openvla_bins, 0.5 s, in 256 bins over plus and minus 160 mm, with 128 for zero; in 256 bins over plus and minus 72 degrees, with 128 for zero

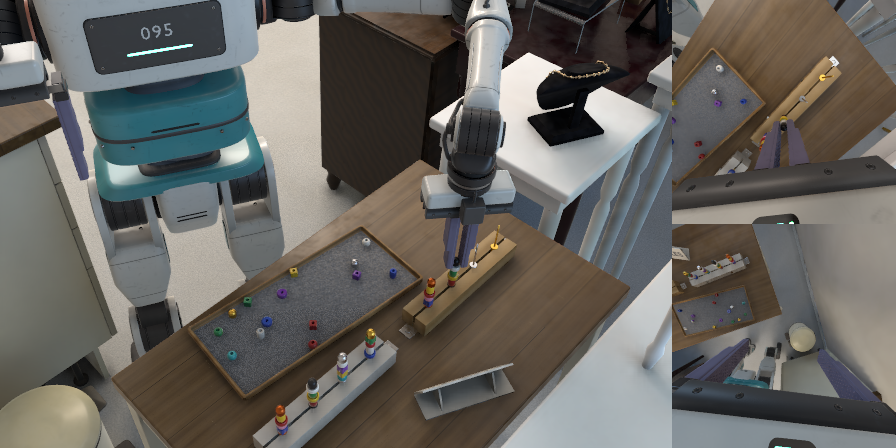R -378 -55 866, 0 70 72, -95 22 -21, 128. L 194 55 1160, 0 70 72, 99 -8 7, 12. Camera 966, 0 -70 -72

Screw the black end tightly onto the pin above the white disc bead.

128 128 128 128 128 128 255 128 127 127 128 127 127 44
